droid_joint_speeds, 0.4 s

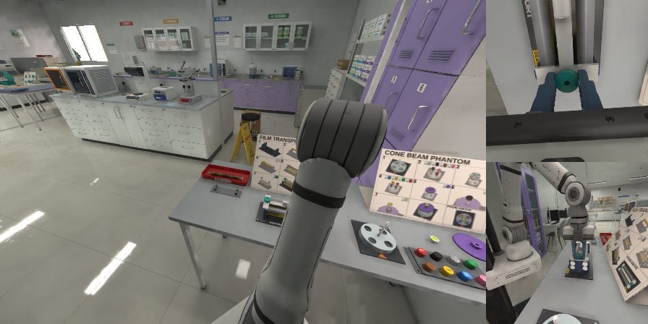R joints 63 14 118 0 48 72, 255 -389 93, 0 0 -100, 70 -72 0, 27. Torso joints 437. Base. Camera 0 105 638, 72 -42 -55, -51 -86 0

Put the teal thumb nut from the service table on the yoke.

[0.00, 0.00, 0.00, 0.00, 0.00, 2.09, 0.81, 0.000, 0.000, 0.000, 0.000]
